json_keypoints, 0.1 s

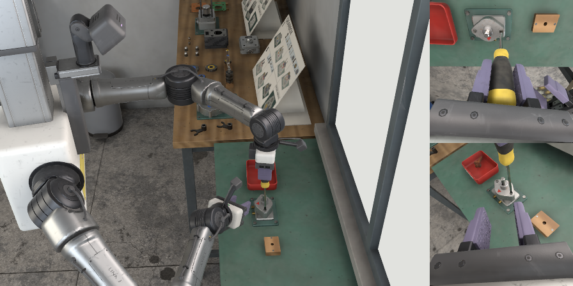R 509 -135 158, 64 64 -43, 71 -71 1, 36. L 606 -63 205, -1 1 -100, -35 -94 0, 29. Base. Camera 249 -1225 1280, 14 77 -62, 98 -21 -4
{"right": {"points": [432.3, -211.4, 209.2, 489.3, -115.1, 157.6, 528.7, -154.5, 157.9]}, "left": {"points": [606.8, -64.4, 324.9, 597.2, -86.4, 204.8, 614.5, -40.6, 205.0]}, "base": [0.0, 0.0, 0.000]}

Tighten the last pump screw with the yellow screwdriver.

{"right": {"points": [431.8, -211.7, 209.2, 488.7, -115.5, 157.5, 528.2, -154.8, 157.8]}, "left": {"points": [604.5, -65.0, 320.9, 600.9, -74.6, 200.9, 608.2, -55.8, 200.9]}}
